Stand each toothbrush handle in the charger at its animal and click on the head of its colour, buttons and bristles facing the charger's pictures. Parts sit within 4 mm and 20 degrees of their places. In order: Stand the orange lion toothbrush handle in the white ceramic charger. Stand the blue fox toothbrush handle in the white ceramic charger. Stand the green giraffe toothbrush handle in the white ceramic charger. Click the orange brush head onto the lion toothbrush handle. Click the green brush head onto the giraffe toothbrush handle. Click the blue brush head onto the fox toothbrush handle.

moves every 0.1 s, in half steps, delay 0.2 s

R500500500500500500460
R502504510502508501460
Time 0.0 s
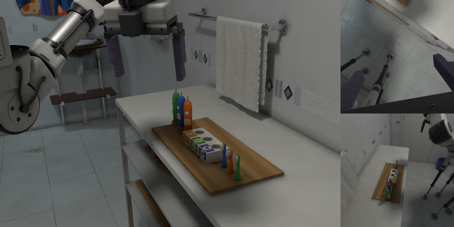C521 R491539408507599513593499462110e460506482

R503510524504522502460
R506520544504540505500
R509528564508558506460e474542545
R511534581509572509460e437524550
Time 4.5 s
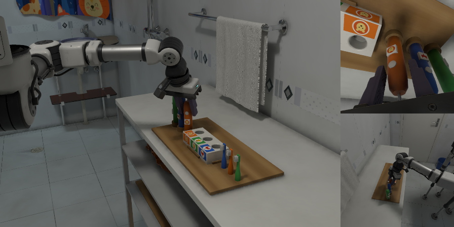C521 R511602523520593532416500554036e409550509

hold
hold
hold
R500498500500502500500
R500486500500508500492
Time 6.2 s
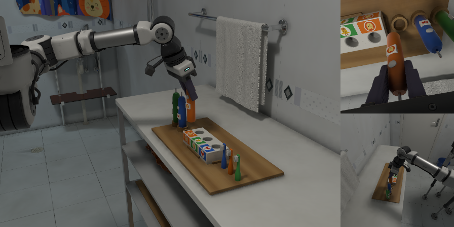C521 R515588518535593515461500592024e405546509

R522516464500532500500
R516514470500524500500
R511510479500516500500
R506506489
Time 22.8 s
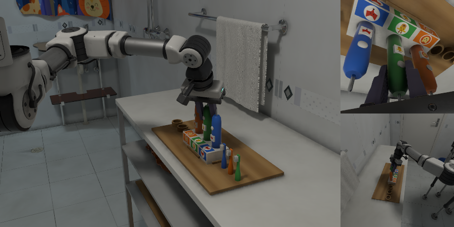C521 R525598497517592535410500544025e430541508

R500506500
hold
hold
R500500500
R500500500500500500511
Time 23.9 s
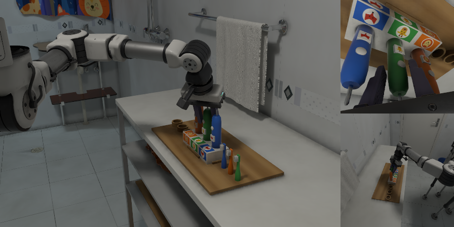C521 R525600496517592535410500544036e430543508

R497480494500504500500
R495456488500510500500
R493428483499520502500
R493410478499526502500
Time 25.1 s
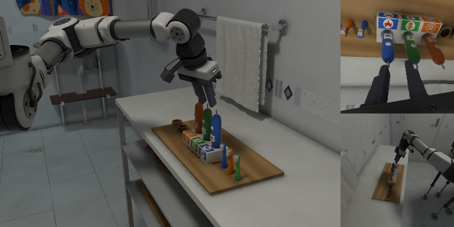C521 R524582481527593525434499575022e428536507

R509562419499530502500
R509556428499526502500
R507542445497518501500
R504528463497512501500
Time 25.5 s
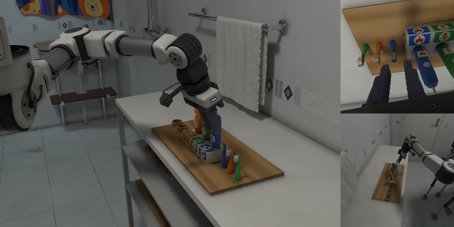C521 R526594465531593517454499589022e434542507

R502514483
hold
R501500498
hold
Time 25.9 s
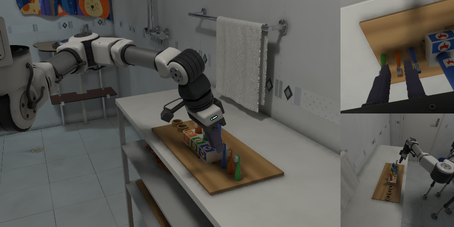C521 R527601456532594513463500593022e439545506

hold
R511520506
R524540511
R534558513e520536497
R535562514501500498500e517540498
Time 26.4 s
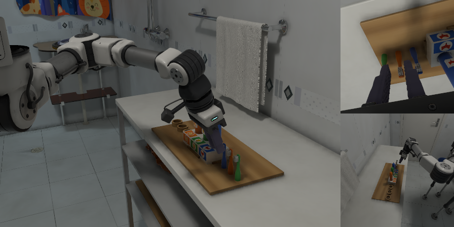C521 R528602456532594513463500593022e440546506

R530554512
R522540510
R517530507
R512526507
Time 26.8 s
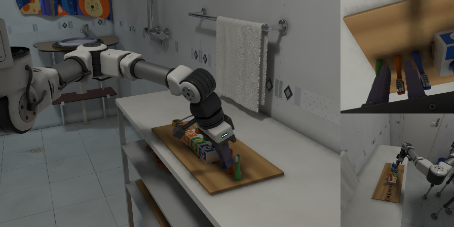C521 R534614459532594513463500593022e444553505

R509514505
hold
hold
R500500500500500500485
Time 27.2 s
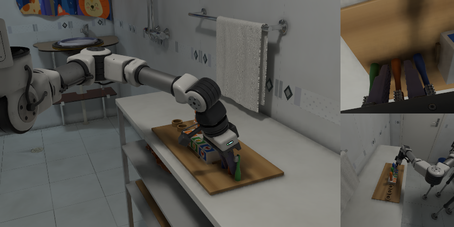C521 R537619460532594513463500593022e445555505

hold
hold
hold
hold
hold
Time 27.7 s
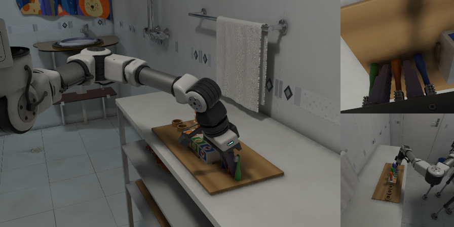C521 R537619460532594513463500593014e445555505

R500496500
R500474500
R500446500
R500414500
R499394502e493452501
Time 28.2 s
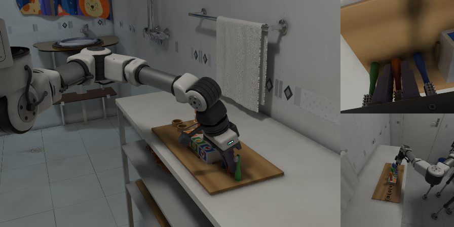C521 R537617460532594513463500593013e445554505

R495384513
R490388531
R481402556
R475418577500502500500
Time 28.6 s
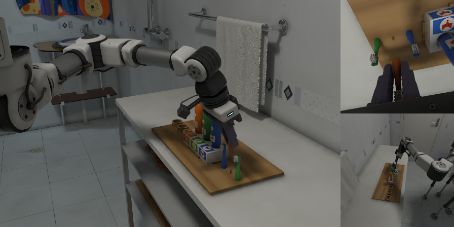C521 R537597461533594513463500593013e444545505

R468442594
R465464604
R462484609
R463494612e434522510
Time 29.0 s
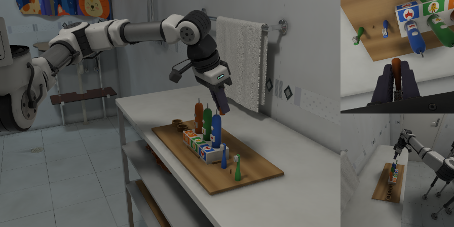C521 R532580475533594512464500593013e432538507

R463502607
R465504599
R473510576502500501500
R483512550
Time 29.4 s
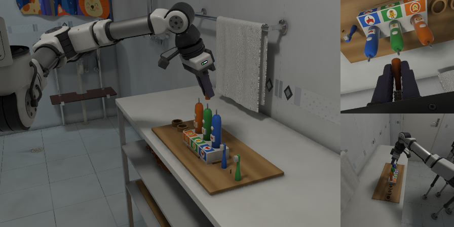C521 R524578497533594512464501593013e419541509

R492510523
hold
hold
hold
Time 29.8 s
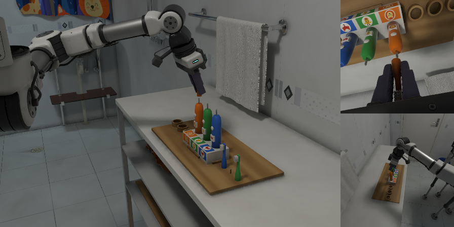C521 R520580508532594513464500593013e413543509

R502504501
R502510501
R500514500
R500516500
R499520502
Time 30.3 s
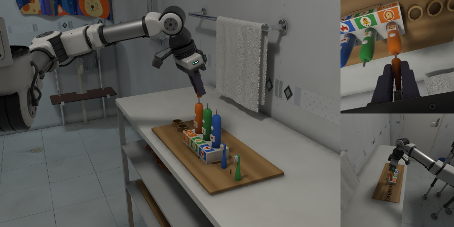C521 R520582508532594513464500593013e413544509

R500524500
R498526499
R500524500
R500520500
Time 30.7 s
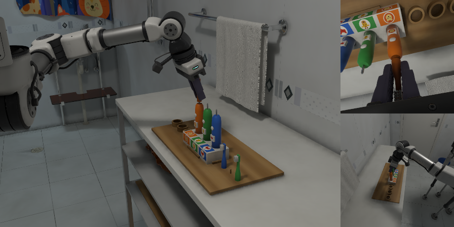C521 R520585509533594513464500593013e413546509

hold
R500512500
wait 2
R500506500
R498500499499502502510
R499500497499502502509
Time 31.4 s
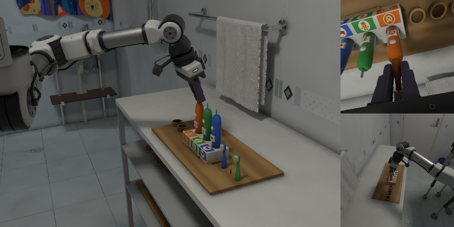C521 R520586508533594513464500593013e412547509

hold
R500500500
R497498501
R480500491
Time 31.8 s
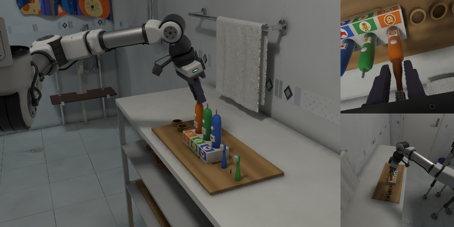C521 R520586508532594512465500594022e412546509

R463500480
R460504465
R471510448
R496518427
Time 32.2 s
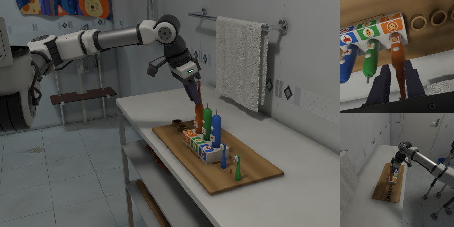C521 R515586506532594513465500594022e409546509

R518524412e537504504
R532526402e559504504
R534528398497498501500e569506503
R534526398
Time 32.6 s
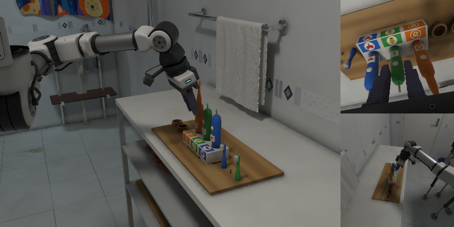C521 R515590491532594513465500594022e409547509

R534526398
R533528400
R532526402
R530524405
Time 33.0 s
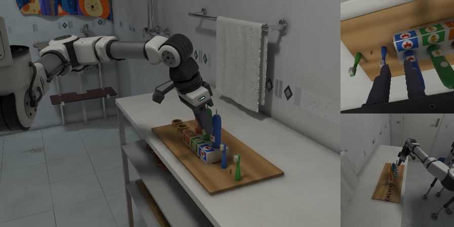C521 R522595470532594512464500593022e424547509

R527520415
R522516434e561506483
R515512458e544510485
R509506480
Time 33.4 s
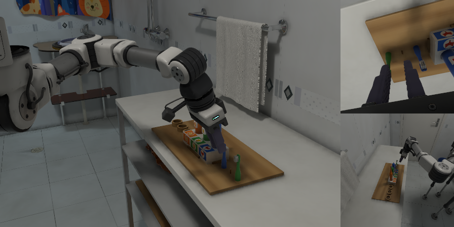C521 R529600452532594512464500593022e441546506

hold
hold
R500500500
hold
R506510501
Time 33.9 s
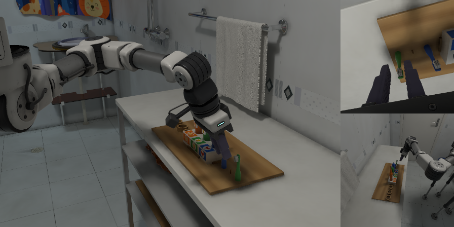C521 R530601448532594512464500593022e447548504

R518528505
R530548512
R537560515
R535560514
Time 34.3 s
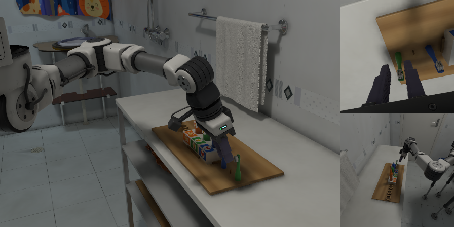C521 R532605449532594512464500593022e448549504

R527548510
R520536506
R517528507
R512520504
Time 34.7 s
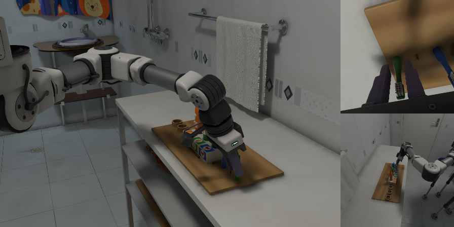C521 R539616451532594512464500593022e451554503

R505510503
hold
hold
R500498500500500500485
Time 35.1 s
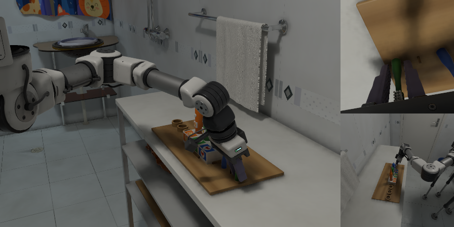C521 R541619452532594512464500593022e453556502

hold
R500500500
hold
hold
hold
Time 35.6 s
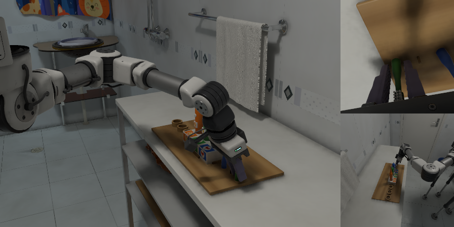C521 R541619452532594512464500593019e452556502

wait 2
R500488500
R500466500
R501438503
R500414504e495464502
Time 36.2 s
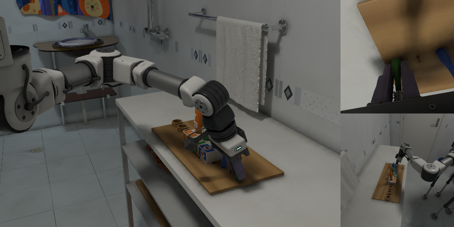C521 R541618452532594512464500593013e452556502

R495404518e484460505
R487404536e468458510
R482410554e454460514
R478416563
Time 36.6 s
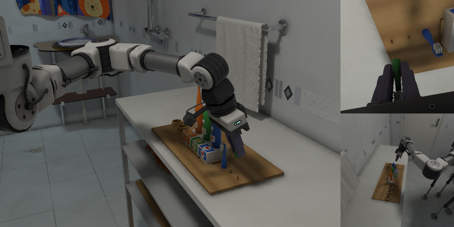C521 R540601454532594512464500593013e451549503

R477426569
R474436579
R471450589
R467468596
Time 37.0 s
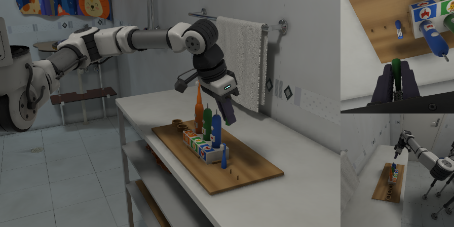C521 R535584467532594512464501593013e441541505

R467486596503500499500
R470500590
R476508575
R482512554
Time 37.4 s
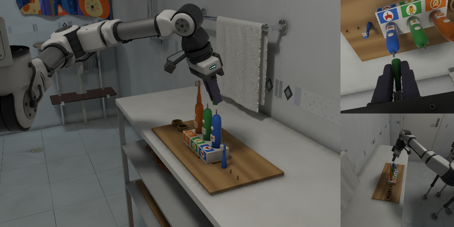C521 R528579486532594512464500593013e428540508

R488510530
hold
hold
hold
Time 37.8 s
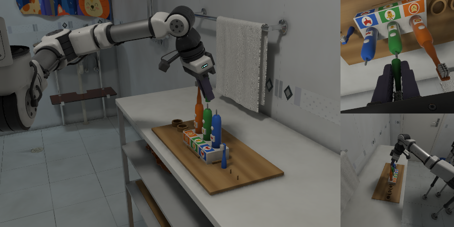C521 R525580496532594513464500593013e420543509

R502504501
R502510501e504516502
R500516500e499514502
R500518500e499514502
R500520500e495510502
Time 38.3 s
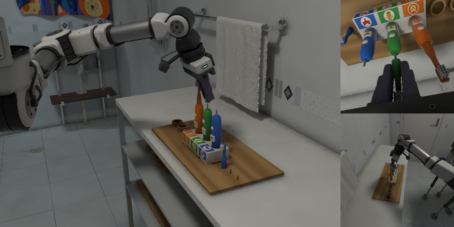C521 R525581496532594513464500593013e420544509

R501522498
R500526500
R500524500
R500520500499502502500
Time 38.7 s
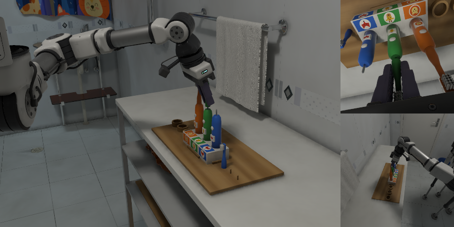C521 R525585496533594513464500593013e420546509

hold
R500512500
hold
hold
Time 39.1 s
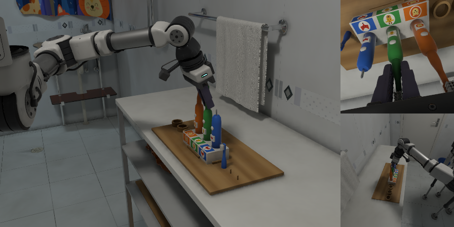C521 R525587496533594513465500594013e420547509

R500506500
R498500499499500502510
R498500499499500502509
hold
R501500498
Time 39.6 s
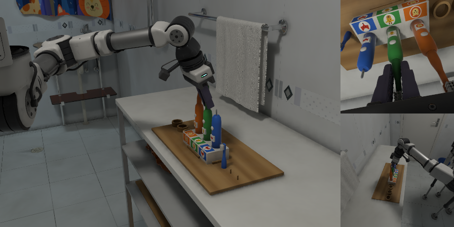C521 R525587496533594513465500594013e420547509

hold
hold
R496500500
R478500490500498500500
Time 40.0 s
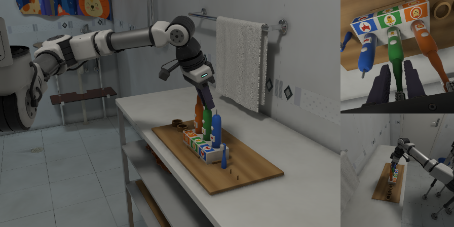C521 R525587495532594512465500594022e420547509

R458502477500494500500
R458512459500492500500
R474522443500490500500
R501538421497488501500
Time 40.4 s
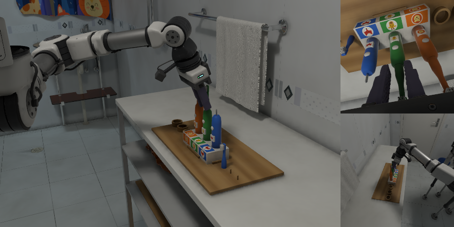C521 R521587493532594513463500593022e416546509

R518546407497486501500e559512500
R527550403499488502500e576514498
R526546409500488500500
R520536429500492500500
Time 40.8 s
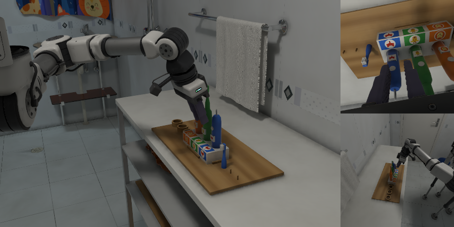C521 R520593479531594515456500590022e421547509

R515524451
R507512474500498500500
R503504490
hold
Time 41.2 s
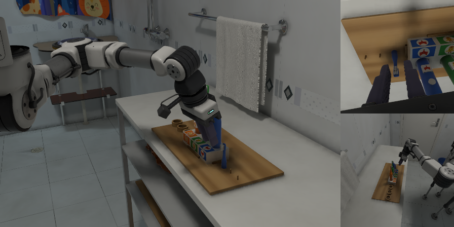C521 R524601464530594517450500587022e434549508

hold
hold
R512520507
R522540514
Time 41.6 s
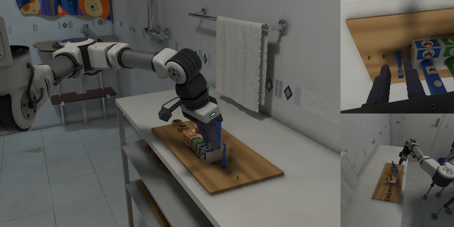C521 R524601463530594517450500586022e435549507

R531558519
R533560520
R528554515
R521540511e511528497
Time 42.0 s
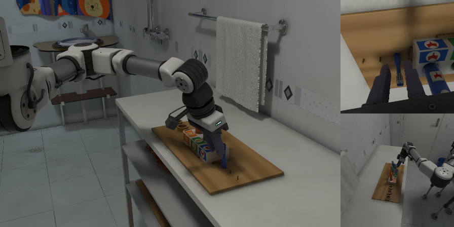C521 R529610466529594517450500587022e437552507

R516530508
R514524508
R509516505
hold
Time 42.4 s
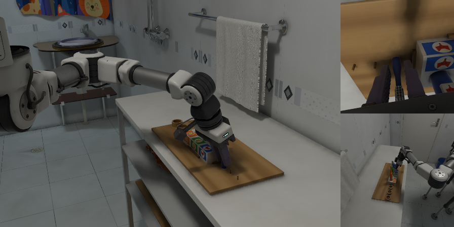C521 R533618468529594517450500586022e440558507

hold
R499498502500500500485
hold
R500500500
hold
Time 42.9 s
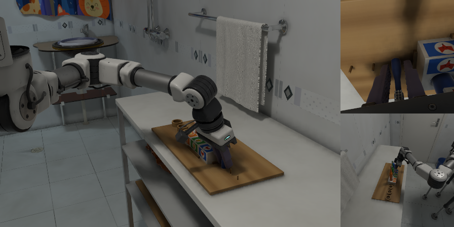C521 R534619469529594517450500587022e440558506

hold
hold
R500496500
R500476500
R500450500
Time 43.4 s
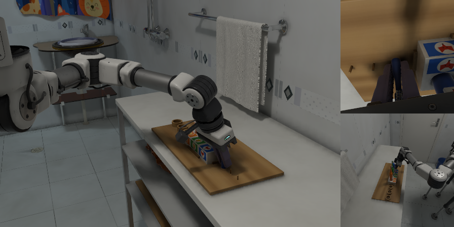C521 R534619468529594517450500587013e440558506

R499420502
R498398504500498500500
R498388508e493452501
R497390514500498500500e495452497
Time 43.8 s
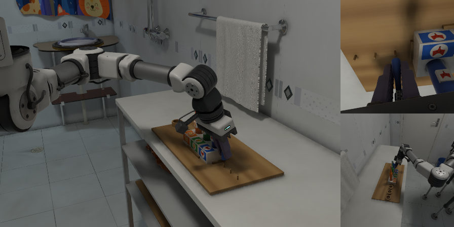C521 R534610469530594517450500587013e440553506

R497396523
R495406531500498500500
R491436543
R488468552
